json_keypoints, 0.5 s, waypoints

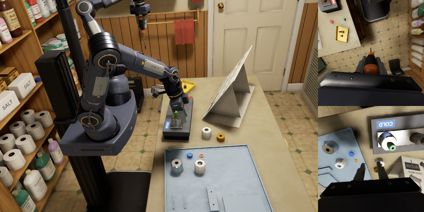R 442 -118 152, 25 -1 -97, 7 100 0, 34. L 189 490 381, 0 -1 -100, -94 34 -1, 29. Base. Camera 489 -1052 867, -14 81 -57, 99 10 -10
{"right": {"points": [411.8, -116.6, 268.2, 439.9, -144.9, 151.9, 443.5, -91.2, 152.1]}, "left": {"points": [188.2, 491.0, 501.1, 165.7, 498.3, 380.9, 211.7, 481.8, 381.2]}, "base": [0.0, 0.0, 0.000]}

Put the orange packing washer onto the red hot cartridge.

{"right": {"points": [509.3, -214.6, 173.2, 507.6, -240.6, 53.0, 511.2, -187.0, 53.4]}, "left": {"points": [189.1, 490.7, 501.3, 180.1, 493.2, 381.2, 199.0, 486.4, 381.3]}, "base": [0.0, -0.1, 0.000]}
